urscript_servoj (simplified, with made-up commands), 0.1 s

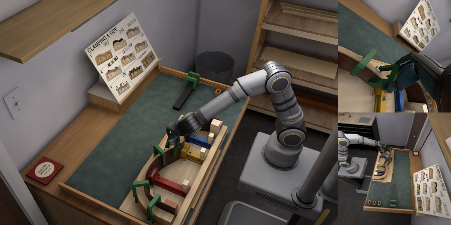R joints -16 19 19 109 -54 53 99, 470 155 149, -3 -4 -100, 84 -54 -1, 39, tips 13 5 105, 13 75 106, 5 38 53. Torso joints 590. Base. Camera 125 910 1105, 31 -65 -69, -90 -44 1
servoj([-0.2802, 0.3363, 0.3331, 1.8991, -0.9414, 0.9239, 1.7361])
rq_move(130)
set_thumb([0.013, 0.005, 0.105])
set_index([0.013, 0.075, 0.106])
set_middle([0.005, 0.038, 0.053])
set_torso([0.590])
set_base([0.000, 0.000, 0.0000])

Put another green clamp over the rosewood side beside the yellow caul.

servoj([-0.3147, 0.4793, 0.3703, 1.7152, -0.9502, 1.1400, 1.6414])
rq_move(178)
set_thumb([0.014, 0.033, 0.101])
set_index([0.015, 0.047, 0.103])
